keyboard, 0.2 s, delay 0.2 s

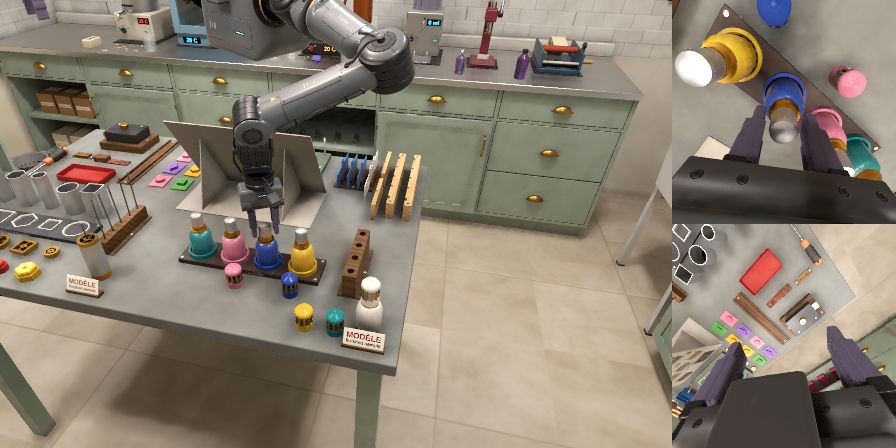R -856 258 1382, 0 100 0, -69 0 72, 94. L -170 633 847, 0 100 -1, -96 0 -28, 41. Base. Camera 751, 0 59 81, 100 0 0

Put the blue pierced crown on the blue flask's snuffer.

L> r6
